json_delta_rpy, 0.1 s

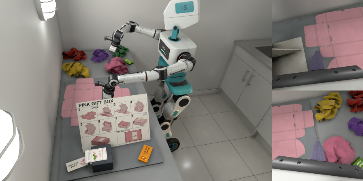R 579 -118 1054, 31 -10 -94, -40 -91 -4, 0. L 728 342 966, 39 -5 -92, -13 -99 0, 0. Base. Camera 807 1329 1932, -25 -74 -63, -96 28 6

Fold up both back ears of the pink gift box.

{"right": {"position": {"x": 17.7, "y": 11.5, "z": -18.1}, "rotation": {"roll": -0.9, "pitch": -1.1, "yaw": 3.5}}, "left": {"position": {"x": 2.2, "y": 0.3, "z": -5.1}}}
